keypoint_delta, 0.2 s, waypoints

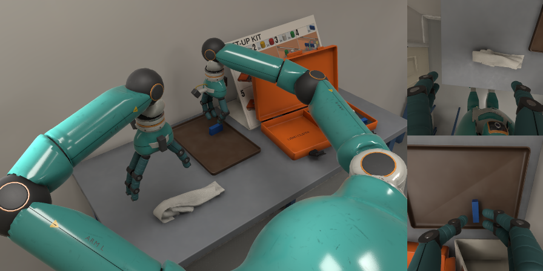R 4 677 1005, -1 100 0, -61 0 79, 26, tips 0 -22 145, 12 21 146, -12 21 146. L -130 574 617, 0 100 0, 79 0 62, 126, tips 0 75 145, 12 -74 147, -12 -74 147. Base. Camera 744, -3 60 80, 100 5 0

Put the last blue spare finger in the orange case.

R502518500492500513509500489t500511497i500492498m500492498 L500500500
